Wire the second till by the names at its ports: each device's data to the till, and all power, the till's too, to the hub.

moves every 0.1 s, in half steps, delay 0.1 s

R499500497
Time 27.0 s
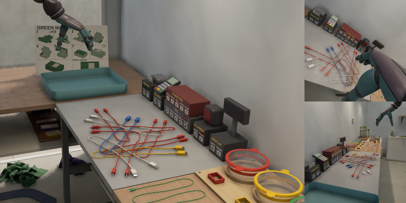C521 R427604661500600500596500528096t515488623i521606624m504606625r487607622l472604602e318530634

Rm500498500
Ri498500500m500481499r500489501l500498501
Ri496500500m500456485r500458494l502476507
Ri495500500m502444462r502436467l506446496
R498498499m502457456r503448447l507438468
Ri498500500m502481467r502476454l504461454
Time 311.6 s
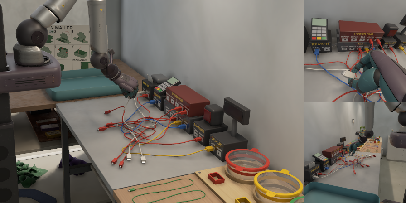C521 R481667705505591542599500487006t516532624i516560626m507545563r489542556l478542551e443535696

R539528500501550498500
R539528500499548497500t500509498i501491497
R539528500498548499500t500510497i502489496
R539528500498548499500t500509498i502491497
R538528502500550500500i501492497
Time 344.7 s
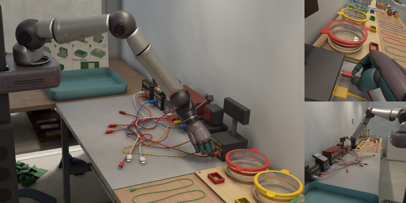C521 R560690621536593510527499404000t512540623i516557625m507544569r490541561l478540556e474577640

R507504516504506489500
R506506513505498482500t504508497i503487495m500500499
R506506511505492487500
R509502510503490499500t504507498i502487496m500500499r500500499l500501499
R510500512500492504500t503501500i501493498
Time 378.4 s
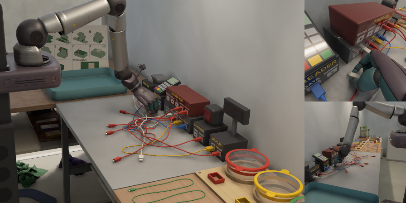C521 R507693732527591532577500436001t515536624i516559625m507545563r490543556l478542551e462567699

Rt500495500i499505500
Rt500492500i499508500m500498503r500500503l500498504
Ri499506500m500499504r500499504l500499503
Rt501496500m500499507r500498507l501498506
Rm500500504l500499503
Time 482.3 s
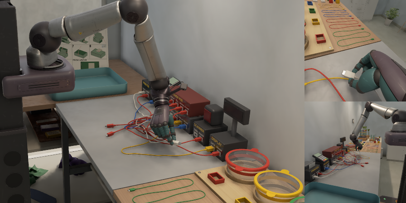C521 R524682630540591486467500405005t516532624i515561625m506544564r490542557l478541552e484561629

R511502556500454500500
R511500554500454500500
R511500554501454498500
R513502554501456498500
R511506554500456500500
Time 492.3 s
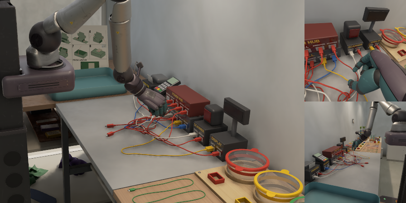C521 R509669665512591541596500471011t515528624i516566625m506544574r490540566l478539559e471541621

R460498525501452498500
R461496524500454500500
R472496517500468500500
R484498507500482500500
hold
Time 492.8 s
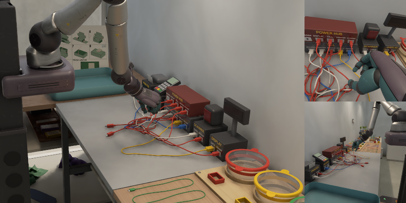C521 R502669669500591542600500501011t515528624i516566625m506544574r490540566l478539559e468542613

hold
hold
R486498509500484500500
R474498518500468500500
R463498524500456500500
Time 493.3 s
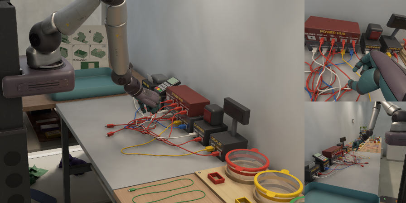C521 R500669670497591542600500507011t515528624i516566625m506544574r490540566l478539559e467543612

R460498525500454500500
R460498525502452501500
R460498525502452501500
R464502522502452501500
R464508522500452500500
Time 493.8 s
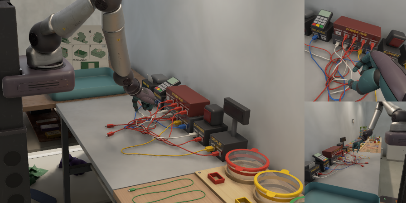C521 R492669675483591539591500540011t515528624i516566625m506544574r490540566l478539559e464547602

R466512521501454498500
R469516518501454498500
R470516516500456500500
R473518515500456500500
R473518515500456500500
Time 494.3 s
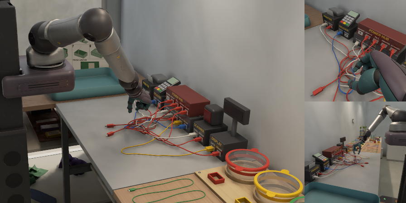C521 R485672679471591531573500569011t515528624i516566625m506544574r490540566l478539559e458566583

R472520517501456498500
R471518519503456499500
R469518518502456501500
R469520518500456500500
R469520518500456500500
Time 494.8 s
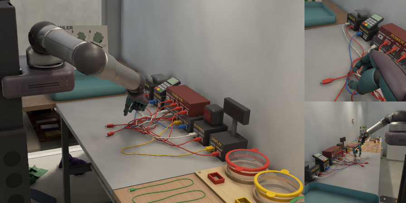C521 R479676682463591521547499588011t515528624i516566625m506544574r490540566l478539559e454590575

R469520518500456500500
R469520518500456500500
R470520516500456500500
R470520516500458500500
R475516514500464500500e528528528
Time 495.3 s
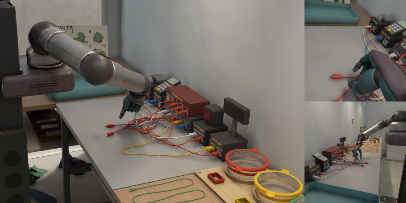C521 R473681685459591508517499599011t515528624i516566625m506544574r490540566l478539559e459599579

R481512510500474500500e520520521
R489506506500484500500e512514513
hold
hold
hold
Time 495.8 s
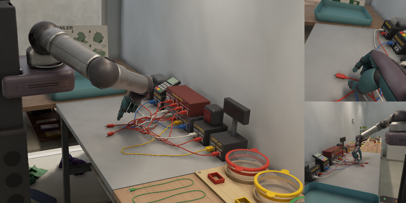C521 R470683687458591501502500600011t515528624i516566625m506544574r490540566l478539559e463603584

R483510504500496496500
R472522506498490493500
R460538508500486489500
R459546508500486489500
R466546506e505524510
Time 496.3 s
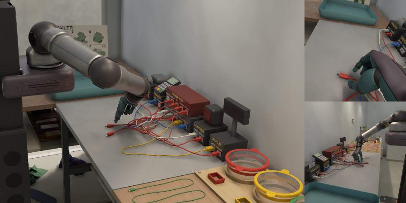C521 R466687688462592498496500600011t515528624i516566625m506544574r490540566l478539559e465604585

R477540504
R489526500
hold
hold
hold
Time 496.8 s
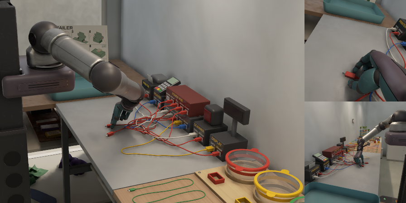C521 R462694688464593497493500600011t515528624i516566625m506544574r490540566l478539559e465608586

hold
Rt500505500i500495500
hold
Rt500505500i500495500
Rt500505500i500495500
Rt500505500i500495500
Rt500503500i500496500
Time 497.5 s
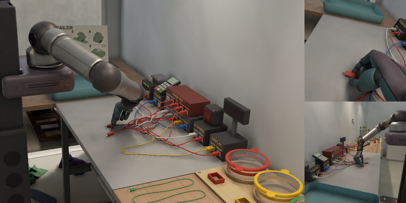C521 R463694688464593497493500600004t515534625i516560626m506544574r490540566l478539559e465608586

Rt501504498i501495498
Rt501508497i502491497m501499497r500500497l501500498
Rt501511496i502489496m501500497
Rl501500497
Rt501512496m500500497r500500497
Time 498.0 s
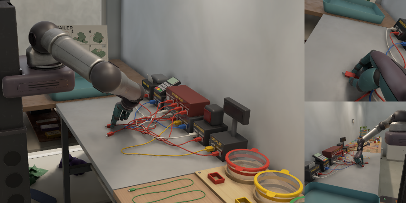C521 R463694688464593497493500600001t515535624i516558626m506544572r490540564l479539558e465608586

Rt501511497m500500497l501500498
Rm500500497r500500497l500500498
Rm500500497r500500497l500500498
hold
Rm500500497r500501497l500501498
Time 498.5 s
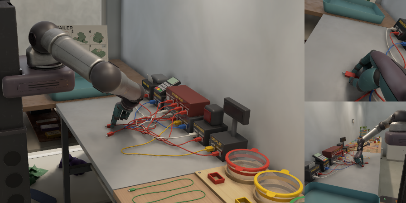C521 R462694688464593497493500600001t515535624i516558626m507544567r490540560l479539554e465608586

R498496499t501513496i502487496m500500497
R500484500500502500500t502517494i503484494l500501498
R502468501499506502500i503483493m500501498r500501499l500501499
R508454501500516506500t502518494m500501498r500501499l500501499
R513448501501528509500i502483493l500501499
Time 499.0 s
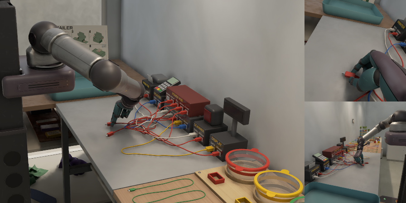C521 R463691688463593498495500600001t515536624i517558626m507545564r490541557l478541552e465606586

R517452500501538509500r500501499e475472471
R518460503502544507500r500501499e475468471
R519470505500546504500
R519478507501546503500
R519482507500546500500
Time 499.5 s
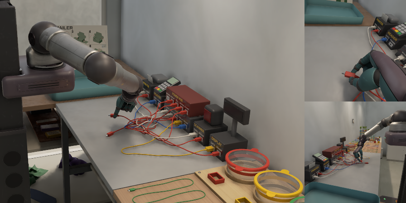C521 R467682689459591510523500597001t515536624i517558626m507545563r490542556l478542551e461599581

R517482506500548500500
R516482508500546500500
R512484509500542500500
R509484510502542501500e583302673
R515480510502544501500e571314699
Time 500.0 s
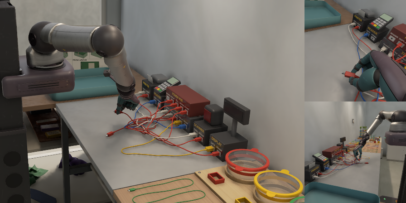C521 R470679691464591522554501584001t515536624i517558626m507545563r490542556l478542551e467579587

R520478514501548498500t503518494e547362683
R518478520499548497500e527416647
R506484530499548497500e524450633
R494488543499548497500
R486490553499548497500
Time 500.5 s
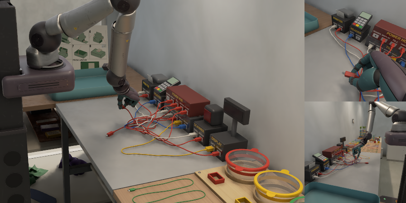C521 R473675696473590534578500562001t515536624i517558626m507545563r490542556l478542551e478551622

R481492559498548499500
R478492562498548499500
R476494563498548499500
R476492563498548499500
R476492563500548500500t504518493
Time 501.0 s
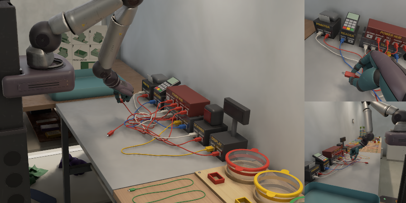C521 R470674710487591540595500531001t515536624i517558626m507545563r490542556l478542551e481550649

R476492562500548500500
R480494559500548500500
R490492548498548499500
R503492536500548500500e489516556
R517490522500548500500e493512534
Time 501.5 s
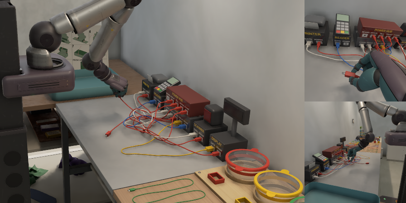C521 R467672722501591542600500497000t515537624i517559626m507545563r490542556l478542551e479553671

R528490511500548500500
R537490504500546500500t505517494
R540490501500546500500
R544490498500546500500
R545490496500548500500
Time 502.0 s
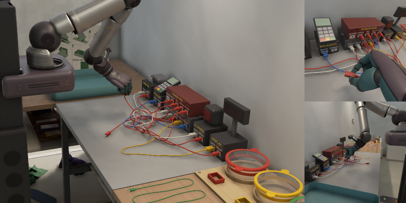C521 R475670725515591539593500464000t516536624i517559626m507545563r490542556l478542551e478555676

R545490494500548500500
R545492494500546500500
R547494490500544500500
R546498486500542500500
R547500484500540500500
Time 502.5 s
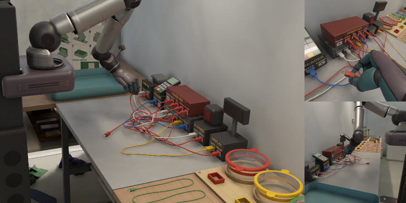C521 R485669723527591532576500435000t517536624i517559626m507545563r490542556l478542551e478556677

R545502483500538500500e512520492
R545502483500536500500
R544502480500536500500
R544504480500536500500
R544504480501536498500
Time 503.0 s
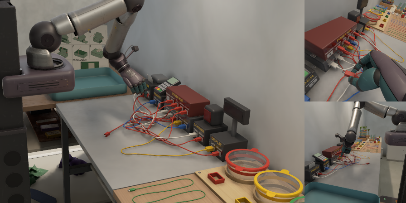C521 R495670720535591523555500417001t517536624i517559626m507545563r490542556l478542551e480559675

R548506486501532498500
R554510493500526500500
R557512503500518500500
R552514509
R536510512
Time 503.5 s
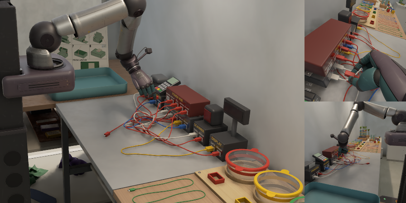C521 R506672718539591516537500407001t517536624i517559626m507545563r490542556l478542551e482563674

hold
hold
R501498498
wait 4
R500498496
hold
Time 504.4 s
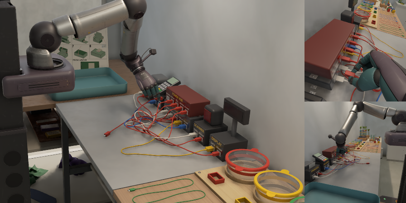C521 R510673720539591516537500407001t517536624i517559626m507545563r490542556l478542551e482565675

hold
hold
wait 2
R509500504500502500500t502517494
R518502509499504502500
R524504511
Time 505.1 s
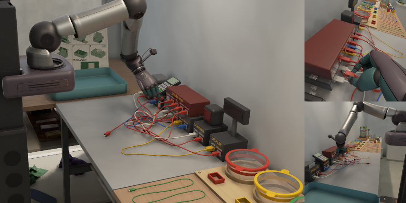C521 R511673720539591515536500407001t517536624i517559626m507545563r490542556l478542551e482565675

R522502509
R519500507
R515498506
hold
hold
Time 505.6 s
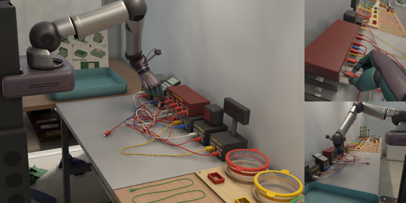C521 R515674722539591514535500406001t516536624i517559626m507545563r490542556l478542551e483567676

R504498500
hold
hold
R506496502502506505500t505525489i504473487m500500501
R509494505505512510500t506533483i506466481
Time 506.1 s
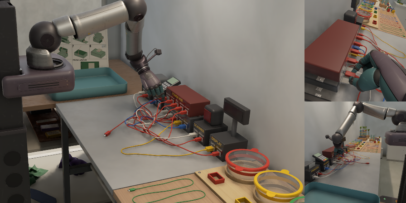C521 R515674722538591514535500406000t516536624i517559626m507545563r490542556l478542551e483567676

R510496508505518508500t506534483i507465481
R508498507504516500500
R507502505504508489500m500500499
R508506501506496483500
R511502500504488491500
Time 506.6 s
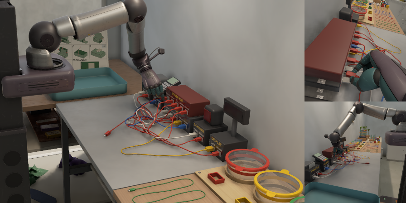C521 R515673723539591513526503404000t514538624i516559626m507545563r490542556l478542551e483569677

R515496499500484504500
R516492502496492516500
R515492506495504518500
R512496509500512506500
R507502509503514493500
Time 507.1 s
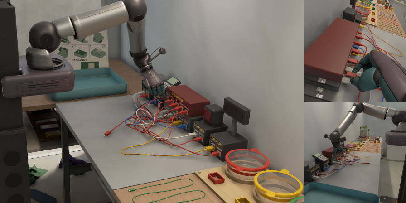C521 R516673722533593513530503405000t513538624i516559626m507545562r490542556l478542551e483568675

R506506507506506483500
R507506503505496481500
R511502500504486491500
R515496501500484504500
R516492504497492514500t510532484
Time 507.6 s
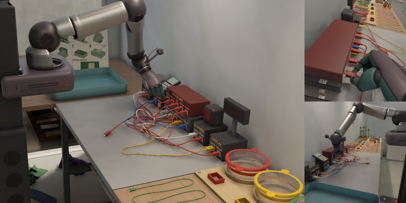C521 R516674723540590515530503405000t513538623i516559626m507545562r490542556l478542551e483568677

R516492508495502518500
R513496509500510506500
R511502511503512493500t506533483
R510504506506506485500
R511504504505498487500e501506503
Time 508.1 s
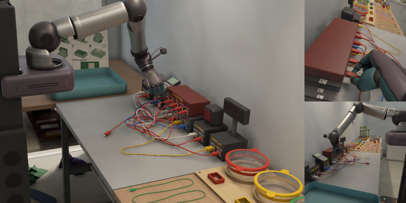C521 R516673723535593513527503404000t512539623i515560626m507545562r490542556l478542551e483568676

R509502504502494494500
R509500504502494501500
hold
hold
R508498507
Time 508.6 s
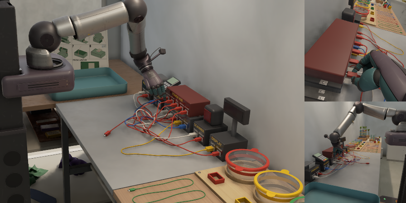C521 R517673723537592514529503404000t510540623i515560626m507545562r490542556l478542551e483569676

hold
Rt511531484
hold
hold
R508498507499502502500
R508498507500504506500
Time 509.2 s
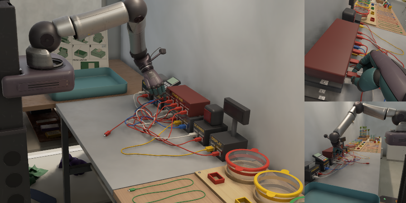C521 R517673723537592514529503404000t511539623i515560626m507545562r490542556l478542551e483569676

R507498509501508503500
R507500509502510494500
R505504508505504487500
R507506505505496482500
R507502503503486493500
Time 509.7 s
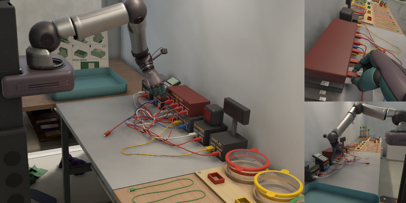C521 R518673724538592512524503403000t511540623i515560626m507545562r490542556l478542551e483570678

R512496502500484504500
R513494505498492516500
R514492508497502518500
R511496511500510506500
R509498510503512493500
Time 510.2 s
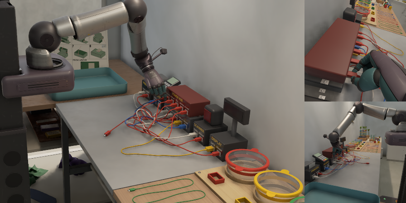C521 R518673723534593513529503404000t511540623i515560626m507545562r490542556l478542551e483569676

R508500507504504484500t509531484i508463480
R509502505505496487500
R509500505502492494500
R510498506502494501500
R510498506
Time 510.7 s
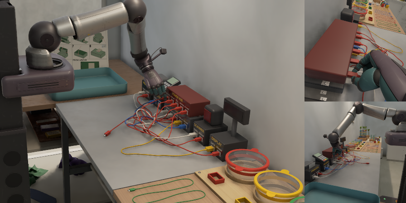C521 R518673724539591513526503403000t510540623i515560626m507545562r490542556l478542551e483569678

hold
hold
R504498501t510536480i509459475
R501498498t508531484i507464481
R500498496t502511496i502487496
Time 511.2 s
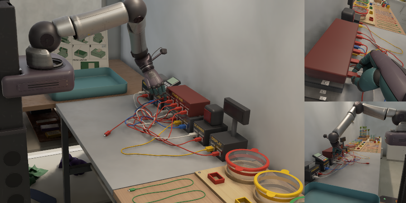C521 R518673723537592513526503404000t510540623i515560626m507545562r490542556l478542551e483569677

Rt500499500i500501500
Rt500497500i500503500
Rt500496500i499505500
R499500497500500500500t503492501i500505499m500499505r500500503l501499504
Rt505492501i500502499m500499504r500499504l500499503
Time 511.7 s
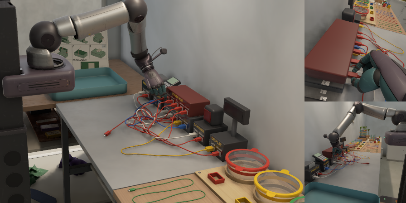C521 R518673723538592514527503404004t510536623i515564626m507545563r490542556l478542551e483569677

Rt504495501i500500499m499499508r500498507l501498506
R497496497i500498500m499500505r500499504l500500503
R491484495496500499500r500500504l500500503
R480470490493500497500m500500502r500500502l500500502
R462456483494504498500m500500502r500500502
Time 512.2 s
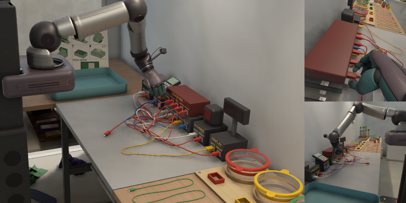C521 R517672723538592513527502404010t514529624i515565626m506544570r490541563l478540557e483568677

R448452474496510499500m500500502r500500502
R446464468498522499500m500500502r500500502l500500501
R453484467500534500500t501500500m500500502
R461496468500544500500m500500502r500499501
R467500470500548500500t501499500i500501500l501499501
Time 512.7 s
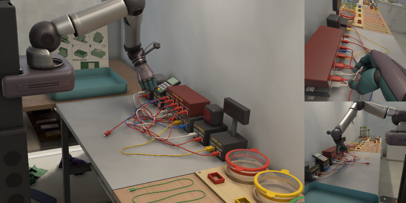C521 R508665717540591505514500401010t515529624i515564626m506543573r490541566l478540559e481562676

R468498471500550500500t500499500
R468498471500548500500
R468498471500548500500
R468498471500548500500
R468500471500548500500e511520489
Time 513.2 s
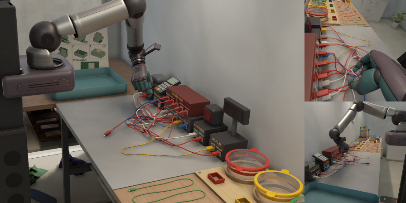C521 R501665711540591491478500402011t515528624i515565626m506544574r490540566l479539560e482564676

R468500471500550500500
R468502471500548500500
R469502469500548500500
R471502470500548500500
R471502470500548500500
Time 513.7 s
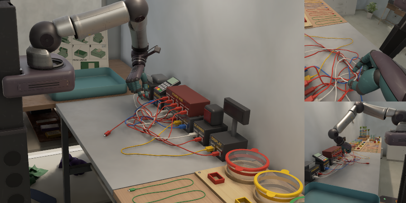C521 R494666705534591478446500416011t515528624i515565626m506544574r490540566l479539560e484567672

R471504470500548500500
R471506470500550500500
R471508470500550500500
R471508470500548500500
R471510470500548500500
